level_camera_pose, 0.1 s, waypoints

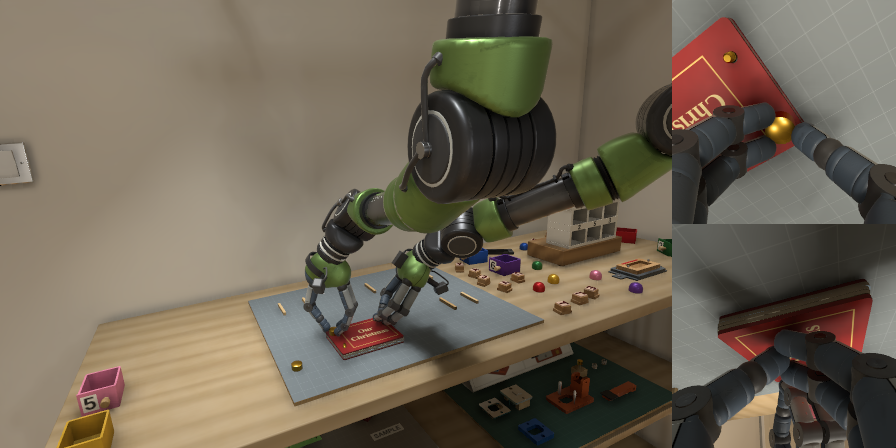R 71 373 706, -60 79 -16, 19 -5 -98, 0, tips 0 -5 144, 12 3 144, -12 4 146. L -32 374 685, 1 100 -1, -96 1 29, 10, tips 0 14 145, 12 -14 146, -12 -12 146. Base. Camera 415, -2 24 97, 100 7 0
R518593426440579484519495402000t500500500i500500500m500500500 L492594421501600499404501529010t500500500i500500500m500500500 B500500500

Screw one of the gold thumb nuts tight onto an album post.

R518594426441579485518495402000t500501500i500502501m500501499 L492594421500600500445500584000t500493497i500507498m500504499
